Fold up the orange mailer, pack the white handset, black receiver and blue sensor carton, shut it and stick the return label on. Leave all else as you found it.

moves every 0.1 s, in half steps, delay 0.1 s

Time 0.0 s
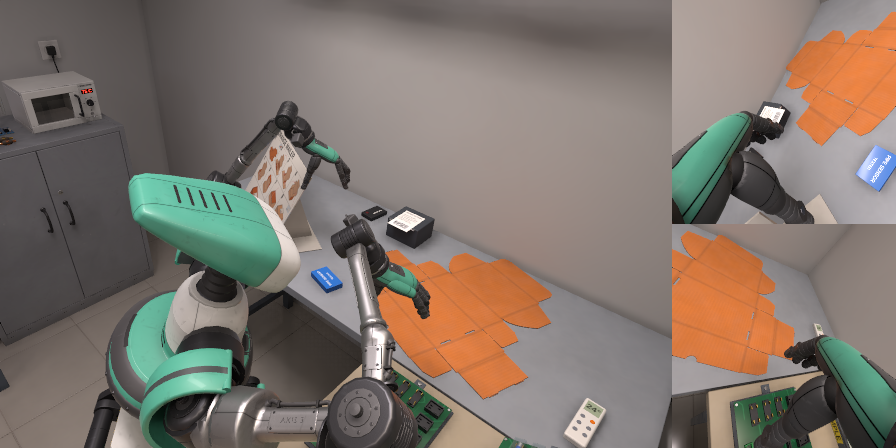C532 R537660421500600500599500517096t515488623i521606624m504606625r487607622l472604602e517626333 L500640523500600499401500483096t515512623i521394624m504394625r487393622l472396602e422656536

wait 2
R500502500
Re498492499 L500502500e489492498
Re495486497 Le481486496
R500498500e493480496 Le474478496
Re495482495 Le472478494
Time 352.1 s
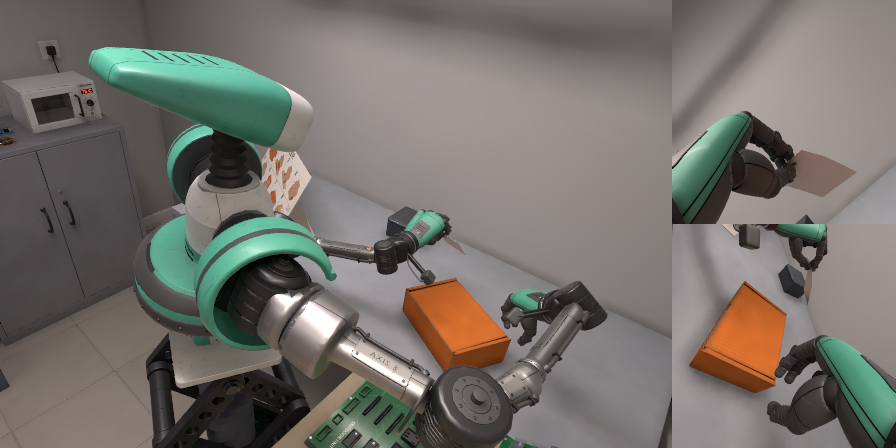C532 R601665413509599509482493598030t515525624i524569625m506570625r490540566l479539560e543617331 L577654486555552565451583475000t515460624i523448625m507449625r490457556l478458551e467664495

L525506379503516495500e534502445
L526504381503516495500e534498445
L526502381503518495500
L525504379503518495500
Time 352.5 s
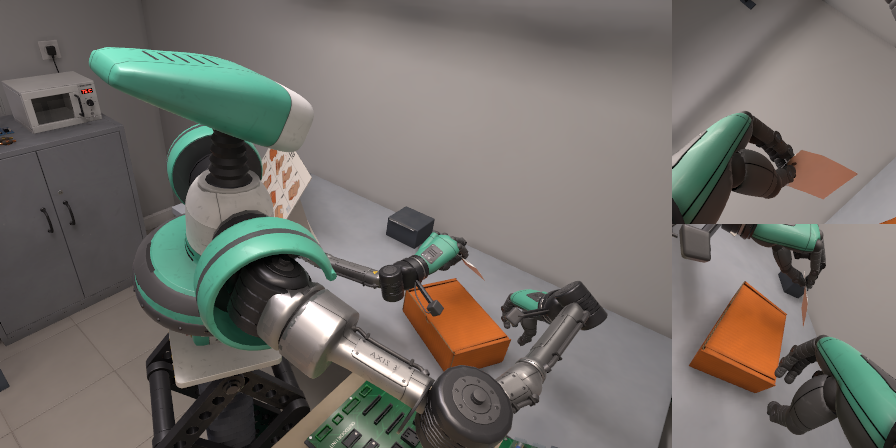C532 R601666413509599509482493598030t515525624i524569625m506570625r490540566l479539560e543617331 L583655462564549559451585482000t515460624i523448625m507449625r490457556l478458551e474664484

L520522403503514495500e535482465
L510554448501508498500e522486489
L497568488t499492497i499505498m499506497
L483556498t499494498i499504499m499505498
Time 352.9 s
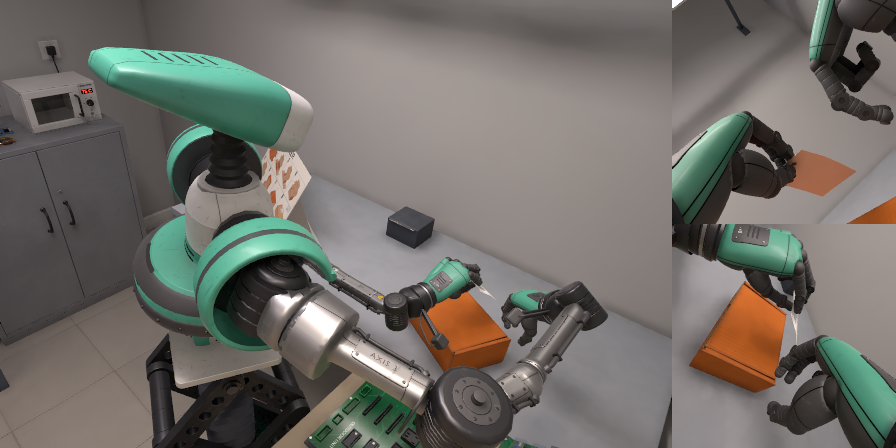C532 R601665413509599509482492598030t515525624i524569625m506570625r490540566l479539560e543617331 L587662445570546555452587488000t515460624i523448625m507449625r490457556l478458551e480661476

L472534494
L469526491
R496502517500498498500 L471528490
R491510549497494495500 L475532491
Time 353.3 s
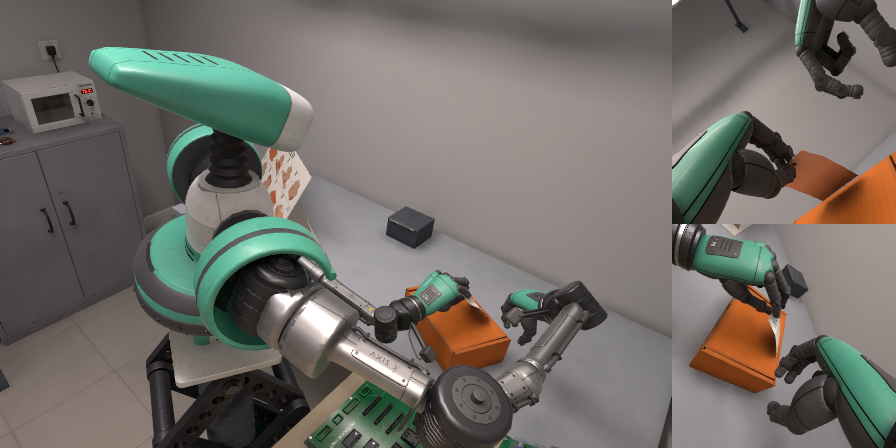C532 R601665413509599509482493598030t515525624i524569625m506570625r490540566l479539560e543617331 L581669444570547554452587488000t515460624i523449626m506449625r490457556l478458551e477664476

R485516577496492491500 L480534494
R484518588496490491500e522504550 L483536496
R484516588498490490500 L483536496
R483516586498490490500 L484538493
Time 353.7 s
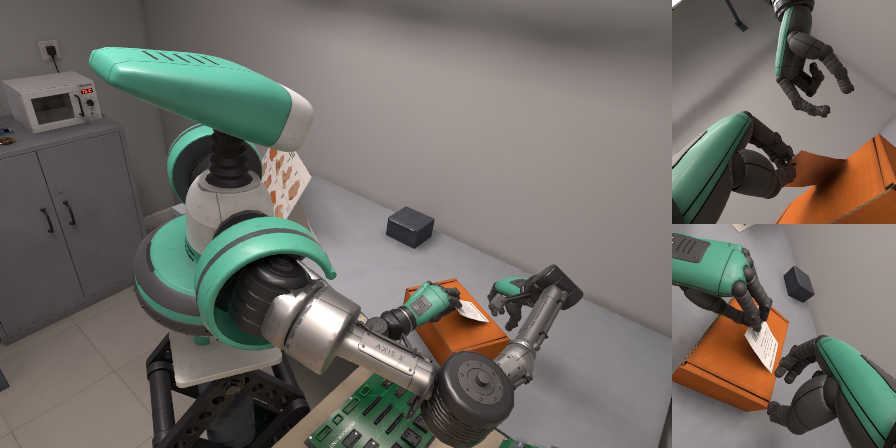C532 R599669428514599507476496597030t515525624i524569625m506570625r490540566l479539560e546619338 L577676443570547555452587488000t515460624i523449626m506449625r490457556l478458551e474666475

R482524580498492490500 L488530494
R482536574496492493500 L493514496
R482552562499496494500
R479566550499498496500
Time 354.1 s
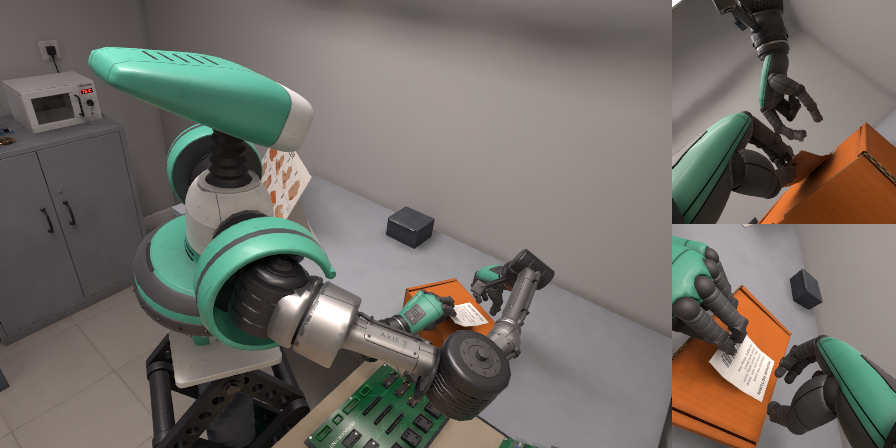C532 R596675444519598506470500595030t515525624i524569625m506570625r490540566l479539560e549621349 L575681442570547554452587488000t515460624i523449626m506449625r490457556l478458551e472667474

R483564531 L500500502
R489548515e497514513
R498532500
R500526498
